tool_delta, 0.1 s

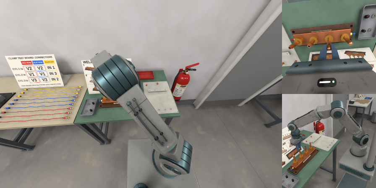R -215 515 488, 0 100 0, -100 0 -7, 15. Base. Head -2 50. Camera 678, 0 76 65, 100 0 0

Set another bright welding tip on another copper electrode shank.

R502500509500500500485 B500500500 E501500
